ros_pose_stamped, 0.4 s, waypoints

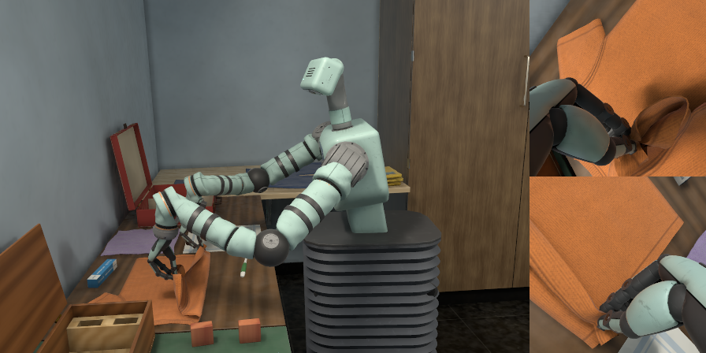R 538 34 48, -45 -4 -89, 88 11 -46, 0, tips 12 32 105, 18 43 106, 5 42 105. L 549 333 83, -44 -5 -90, -89 -10 44, 0, tips 12 -32 104, 18 -40 105, 4 -40 105. Base. Camera 212 1506 625, 6 -97 -23, -100 -6 -3
right_pose: {position: {x: 0.5378, y: 0.0336, z: 0.0479}, orientation: {x: -0.646, y: -0.726, z: 0.172, w: 0.160}}
right_gripper: {position: 0.0000}
right_thumb: {thumb_x: 0.0124, thumb_y: 0.0317, thumb_z: 0.1053}
right_index: {index_x: 0.0182, index_y: 0.0425, index_z: 0.1056}
right_middle: {middle_x: 0.0048, middle_y: 0.0416, middle_z: 0.1055}
left_pose: {position: {x: 0.5492, y: 0.3333, z: 0.0834}, orientation: {x: 0.726, y: -0.649, z: -0.153, w: 0.168}}
left_gripper: {position: 0.0000}
left_thumb: {thumb_x: 0.0116, thumb_y: -0.0318, thumb_z: 0.1045}
left_index: {index_x: 0.0179, index_y: -0.0399, index_z: 0.1048}
left_middle: {middle_x: 0.0044, middle_y: -0.0404, middle_z: 0.1050}
base: {forward: 0.0000, left: 0.0000, turn_left: 0.000}

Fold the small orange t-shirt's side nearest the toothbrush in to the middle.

right_pose: {position: {x: 0.5508, y: 0.0343, z: 0.0368}, orientation: {x: -0.643, y: -0.724, z: 0.184, w: 0.170}}
right_thumb: {thumb_x: 0.0174, thumb_y: 0.0677, thumb_z: 0.0847}
right_index: {index_x: 0.0149, index_y: 0.0195, index_z: 0.0928}
right_middle: {middle_x: 0.0046, middle_y: 0.0300, middle_z: 0.0985}
left_pose: {position: {x: 0.5708, y: 0.3354, z: 0.0527}, orientation: {x: 0.723, y: -0.646, z: -0.164, w: 0.181}}
left_thumb: {thumb_x: 0.0167, thumb_y: -0.0644, thumb_z: 0.0860}
left_index: {index_x: 0.0147, index_y: -0.0179, index_z: 0.0921}
left_middle: {middle_x: 0.0044, middle_y: -0.0309, middle_z: 0.0996}
